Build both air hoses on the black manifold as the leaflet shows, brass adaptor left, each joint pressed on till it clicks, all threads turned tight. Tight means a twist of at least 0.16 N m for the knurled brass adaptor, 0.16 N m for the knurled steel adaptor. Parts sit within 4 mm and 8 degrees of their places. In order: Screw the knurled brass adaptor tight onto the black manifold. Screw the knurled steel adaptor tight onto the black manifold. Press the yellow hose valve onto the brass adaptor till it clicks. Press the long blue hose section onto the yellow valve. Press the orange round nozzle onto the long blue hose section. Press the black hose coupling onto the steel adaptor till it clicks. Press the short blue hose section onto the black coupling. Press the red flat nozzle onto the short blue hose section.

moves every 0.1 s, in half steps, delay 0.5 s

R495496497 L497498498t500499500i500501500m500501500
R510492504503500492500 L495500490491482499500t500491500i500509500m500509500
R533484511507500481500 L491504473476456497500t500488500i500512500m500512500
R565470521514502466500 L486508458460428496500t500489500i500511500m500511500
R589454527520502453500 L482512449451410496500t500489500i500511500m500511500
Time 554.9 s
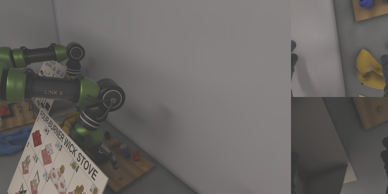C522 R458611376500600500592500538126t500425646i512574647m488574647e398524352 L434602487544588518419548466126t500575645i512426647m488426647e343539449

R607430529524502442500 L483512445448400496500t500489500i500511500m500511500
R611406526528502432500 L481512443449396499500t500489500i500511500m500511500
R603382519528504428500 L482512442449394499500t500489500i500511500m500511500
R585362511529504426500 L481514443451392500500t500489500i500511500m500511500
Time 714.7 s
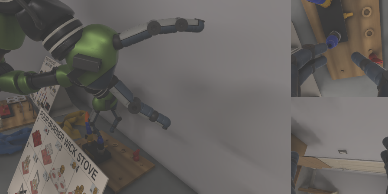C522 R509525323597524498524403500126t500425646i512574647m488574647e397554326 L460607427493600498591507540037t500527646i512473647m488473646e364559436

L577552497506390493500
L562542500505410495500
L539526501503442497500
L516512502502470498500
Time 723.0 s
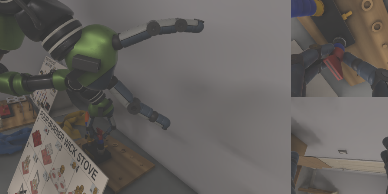C522 R509525323597524498524403500126t500425646i512574647m488574647e397554326 L456613426492600499599508511011t500512643i512484646m488484645e358560437

hold
hold
L498498500
hold
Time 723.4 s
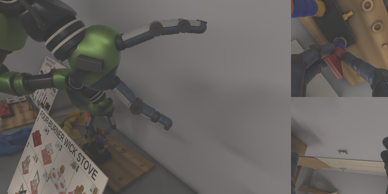C522 R509525323597524498524403500126t500425646i512574647m488574647e397554326 L456613427491600499599509511011t500512643i512484647m488484646e357560437

hold
hold
hold
hold
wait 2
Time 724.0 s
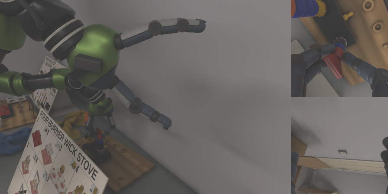C522 R509525323597524498524403500126t500425646i512574647m488574647e397554326 L456613426492600499599508511011t500512643i512484647m488484646e357560437

hold
L498498500
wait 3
Lt500482492i500518493m500516494
L498494502t500497499i500503499m500503499
L498490502t500501500i500499500m500499500
Lt500502500i500498500m500498500
Lt500503500i500497500m500497500
Lt500506500i500494499m500494499
Lt500518501i500485499m500484500
Lt500521501i500482499m500482500
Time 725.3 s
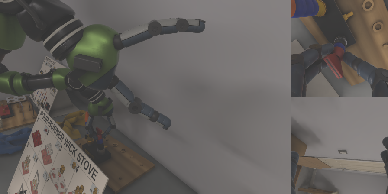C522 R509525323597524498524403500126t500425646i512574647m488574647e397554326 L456613426492600499599508511014t500513644i512483647m488483646e357560437

L498500500t500517501i500486500
hold
hold
Lt500502500
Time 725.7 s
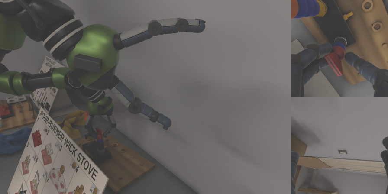C522 R509525323597524498524403500126t500425646i512574647m488574647e397554326 L456612427492600499599508511023t500518644i512478647m488479646e357560437

hold
hold
hold
L498498500
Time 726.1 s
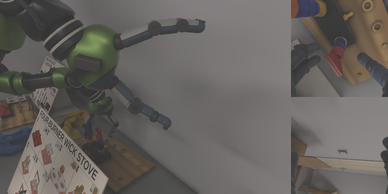C522 R509525323597524498524403500126t500425646i512574647m488574647e397554326 L456612426492600499599508511059t500538645i512462647m488462646e357560437

hold
L498496500
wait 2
L498488502
L498464502
L494434501
L483404502499500496500
L469382503500500492500
L454370506498500489500
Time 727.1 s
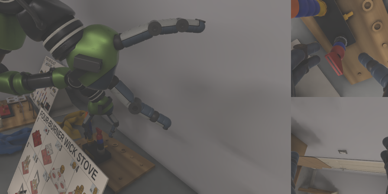C522 R509525323597524498524403500126t500425646i512574647m488574647e397554326 L456611426492600499599509511060t500539645i512462647m488462646e357560437

L445364506499500487500
L439364507499500487500
L439372507499500487500
L445388506498500489500
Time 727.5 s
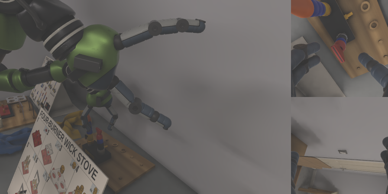C522 R509525323597524498524403500126t500425646i512574647m488574647e397554326 L455604427492600499599508511060t500539645i512462647m488462646e357560437

L456414504500500492500
L472446504
hold
L494488501
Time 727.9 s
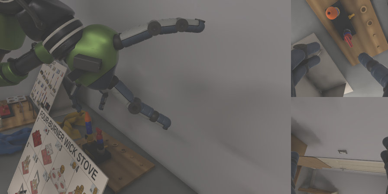C522 R509525323597524498524403500126t500425646i512574647m488574647e397554326 L447581428500600499599500511060t500539645i512462647m488462646e352559438

hold
hold
hold
hold
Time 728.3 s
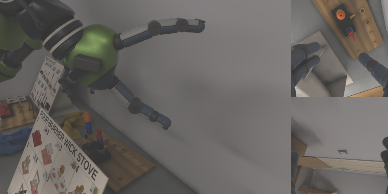C522 R509525323597524498524403500126t500425646i512574647m488574647e397554326 L441568428504600498599496511060t500539645i512462647m488462646e349559439

hold
L498500500
hold
hold
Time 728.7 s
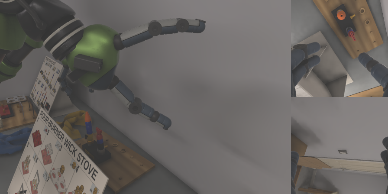C522 R509525323597524498524403500126t500425646i512574647m488574647e397554326 L441568428504600498599496511060t500539645i512462647m488462646e349559439

hold
hold
hold
hold
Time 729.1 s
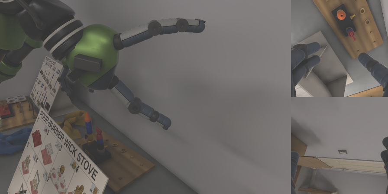C522 R509525323597524498524403500126t500425646i512574647m488574647e397554326 L441568428504600498599496511060t500539645i512462647m488462646e349559439

hold
hold
hold
hold
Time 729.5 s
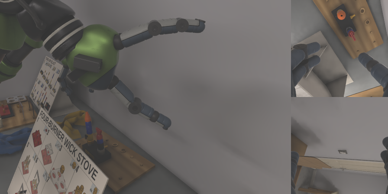C522 R509525323597524498524403500126t500425646i512574647m488574647e397554326 L441568428504600498599496511060t500539645i512462647m488462646e349559439

done
